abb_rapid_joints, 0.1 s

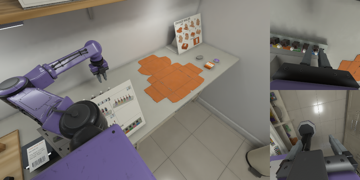R joints 162 76 57 130 1 -140 109, 309 -280 1242, 0 0 -100, 0 -100 0, 94. L joints 95 125 85 111 -57 -110 -68, 247 606 1019, 0 0 -100, 100 -1 0, 25. Torso joints 826. Base. Head 53 50. Camera 95 61 1538, 39 51 -77, 80 -60 0
T_ROB_R: MoveAbsJ [162.4,76.2,57.1,130.0,0.7,-139.9,109.1], vmax, fine, tool0;
T_ROB_R: g_MoveTo 94.0;
T_ROB_L: MoveAbsJ [95.2,124.8,85.1,111.4,-57.2,-110.4,-68.2], vmax, fine, tool0;
T_ROB_L: g_MoveTo 25.0;
Set_torso [826.1];
Set_base [0.0,0.0,0.0];
Set_head [53.1,49.9];

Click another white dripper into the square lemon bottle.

T_ROB_R: MoveAbsJ [162.2,76.1,57.1,129.9,0.5,-139.7,108.9], vmax, fine, tool0;
T_ROB_L: MoveAbsJ [95.3,124.6,85.0,111.3,-57.3,-110.4,-68.1], vmax, fine, tool0;
Set_base [-52.6,0.0,0.0];
Set_head [53.0,49.9];
